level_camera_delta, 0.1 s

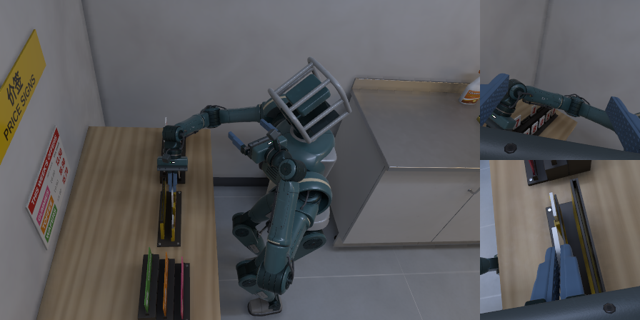R -128 1137 912, 5 81 -58, -100 0 -9, 4. L 112 770 868, -57 8 82, 82 -1 57, 110. Base. Camera 1314, 8 72 69, 99 -11 0

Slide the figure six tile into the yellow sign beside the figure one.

R504508473500500500496 L500500500 B500500500
